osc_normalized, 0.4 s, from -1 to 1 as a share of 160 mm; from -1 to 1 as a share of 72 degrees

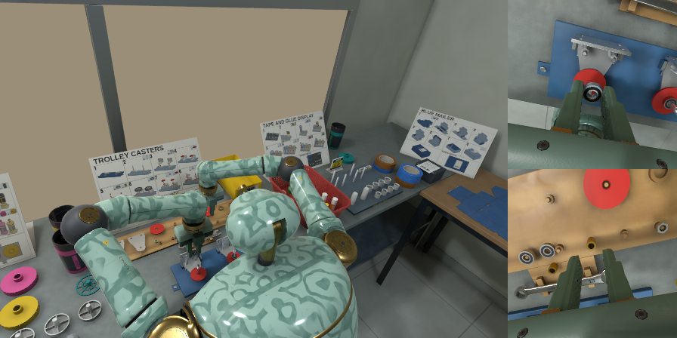R 587 -83 80, 0 0 -100, -1 -100 0, 24. L 424 49 109, 0 1 -100, -1 -100 -1, 21. Base. Camera -184 315 926, 64 -50 -58, -55 -83 10

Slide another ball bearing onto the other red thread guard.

[-0.003, 0.002, 0.002, 0.000, 0.000, 0.000, 0.56, -0.139, -0.011, -0.100, 0.000, 0.000, 0.000, 1.00, 0.000, 0.000, 0.000]
